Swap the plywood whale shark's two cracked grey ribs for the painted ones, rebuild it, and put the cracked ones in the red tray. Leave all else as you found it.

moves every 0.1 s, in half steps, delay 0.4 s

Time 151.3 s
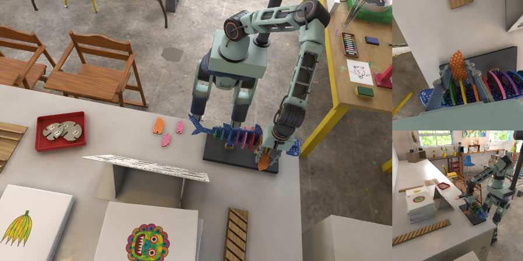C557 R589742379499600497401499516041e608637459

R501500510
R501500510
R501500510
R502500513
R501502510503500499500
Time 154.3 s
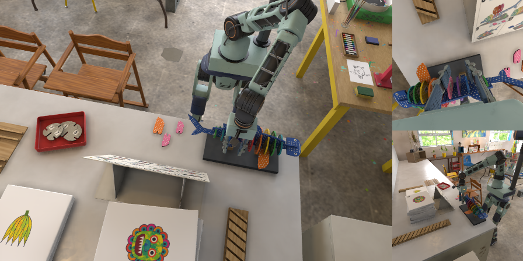C557 R552733384500600498401500516044e593630457

R394510542502500501500e449498488
R396520543e448506483
R402534542e448512478
R404546541502500501500e446518473
R411556538e444526469
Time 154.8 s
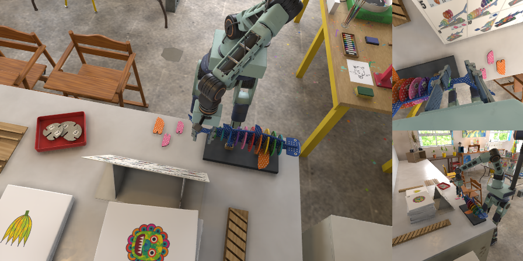C557 R523732395500600499401500516044e579627455

R420568533e444532469
R437572527e452536471
R458568518
R480550507
R492534502
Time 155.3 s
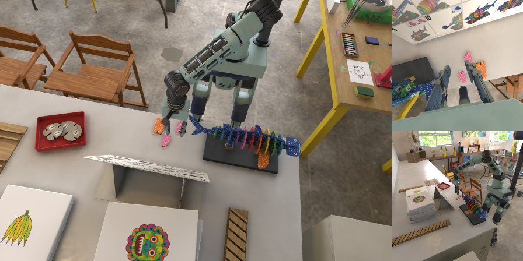C557 R497744407501600500401501516044e563631449

R497516501
R499504502
hold
hold
R501510498
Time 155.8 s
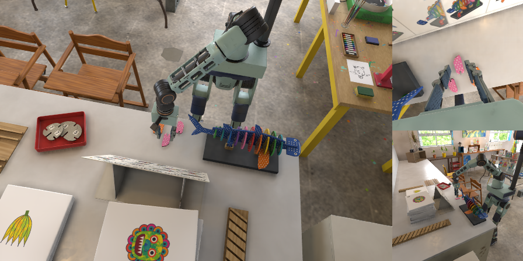C557 R489758411500600500401500515044e554639443

R502522496
R501536494
R500544496
R501536498
R500526500
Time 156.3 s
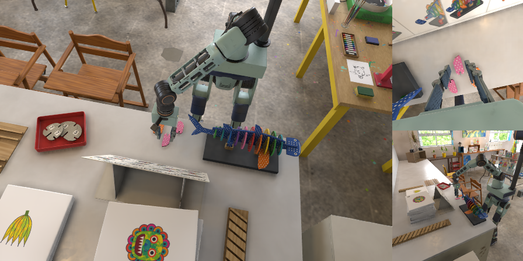C557 R489760411500600500401500516044e553639443

R500512500
R500504500
hold
R500500500500500500474
hold
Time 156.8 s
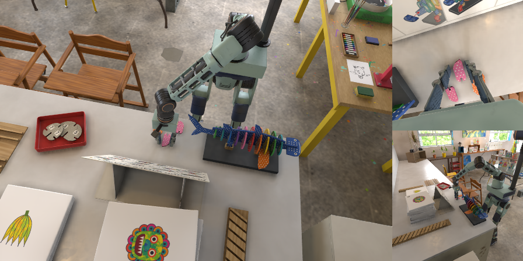C557 R489769410500600500401500516044e551644440

hold
hold
hold
hold
hold
hold
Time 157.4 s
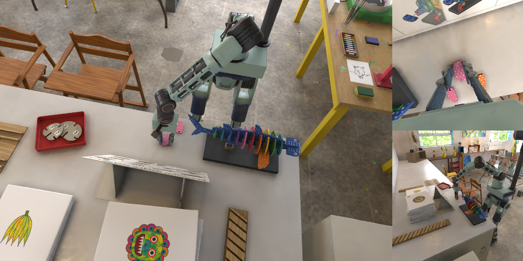C557 R489769410500600500401500516029e551645439

R500486500
R500468500e515488506
R503440499
R505416498
R507396499
R511388497
R517384494e532454538
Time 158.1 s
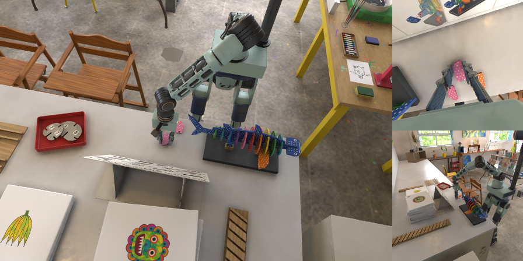C557 R489765410500600500401500516029e552643440

R524384493e533458539
R533390491e532462541
R542392486e531464542
R556398481500500500500e534468542
R569410474
